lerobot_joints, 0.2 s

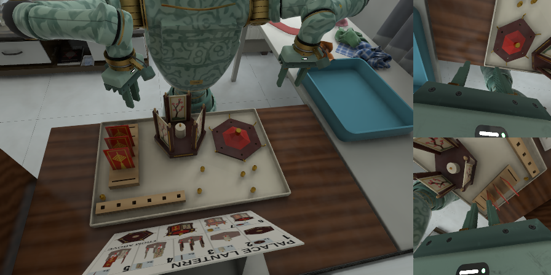R joints 125 54 -91 112 -115 123 -40, 468 -244 258, 1 1 -100, 84 -54 0, 20. L joints 139 57 -108 119 149 -113 92, 438 255 249, 0 1 -100, -9 -100 -1, 52. Torso joints 214. Base. Camera 954 -163 721, -57 17 -80, 20 98 7
{"right_j1.pos": 125.3, "right_j2.pos": 53.6, "right_j3.pos": -91.0, "right_j4.pos": 111.9, "right_j5.pos": -115.0, "right_j6.pos": 123.4, "right_j7.pos": -40.1, "right_grip.pos": 18, "left_j1.pos": 139.5, "left_j2.pos": 57.0, "left_j3.pos": -107.7, "left_j4.pos": 119.3, "left_j5.pos": 149.1, "left_j6.pos": -112.7, "left_j7.pos": 91.6, "left_grip.pos": 48, "t1.pos": 214.2, "forward.pos": 0.0, "left.pos": 0.0, "turn_left.pos": 0.0}

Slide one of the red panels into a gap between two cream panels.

{"right_j1.pos": 124.1, "right_j2.pos": 62.6, "right_j3.pos": -96.5, "right_j4.pos": 114.6, "right_j5.pos": -116.3, "right_j6.pos": 118.1, "right_j7.pos": -66.5, "right_grip.pos": 18, "left_j1.pos": 139.5, "left_j2.pos": 56.9, "left_j3.pos": -107.7, "left_j4.pos": 119.3, "left_j5.pos": 149.1, "left_j6.pos": -112.8, "left_j7.pos": 91.6, "left_grip.pos": 48, "t1.pos": 214.1, "forward.pos": 0.0, "left.pos": 0.2, "turn_left.pos": 0.0}
